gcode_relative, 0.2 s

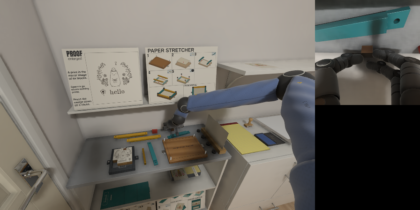R 869 -346 25, 64 -12 -76, 18 98 0, 12, tips 0 -21 159, 15 20 160, -15 7 159. Base. Head -16 28. Camera 144 -31 639, 85 -23 -47, -27 -96 0

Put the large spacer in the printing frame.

G91 G1 X-2.6 Y1.0 Z10.1 A0.0 B0.0 C0.0 S0.0
M100 (index) 0.0 -2.0 -0.2
M100 (middle) 0.0 -2.4 -0.6
